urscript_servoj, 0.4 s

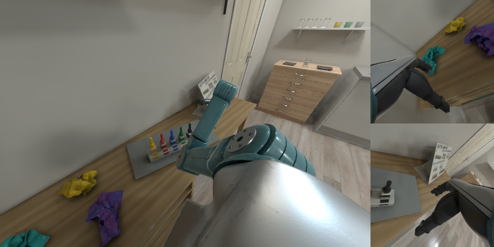R joints 42 13 66 132 -29 -114 -22, 239 -595 996, 0 0 -100, 27 -96 0, 96, tips 15 -12 123, 24 102 126, 6 106 125. L joints 12 9 -17 144 0 -114 19, 374 179 914, -6 0 -100, -100 0 6, 96, tips 15 12 123, 21 -106 124, 4 -106 125. Torso joints 301. Base. Head -60 38. Camera 114 -75 1369, 39 -68 -61, -87 -50 0
servoj([0.7322, 0.2254, 1.1598, 2.3053, -0.5128, -1.9841, -0.3864]) # right
rq_move(0) # right
set_thumb([0.015, -0.012, 0.123]) # right
set_index([0.024, 0.102, 0.126]) # right
set_middle([0.006, 0.106, 0.125]) # right
servoj([0.2148, 0.1595, -0.2925, 2.5122, -0.0058, -1.9889, 0.3288]) # left
rq_move(0) # left
set_thumb([0.015, 0.012, 0.123]) # left
set_index([0.021, -0.106, 0.124]) # left
set_middle([0.004, -0.106, 0.125]) # left
set_torso([0.301])
set_base([0.000, 0.000, 0.0000])
set_head([-1.0484, 0.6619])

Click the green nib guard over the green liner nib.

halt
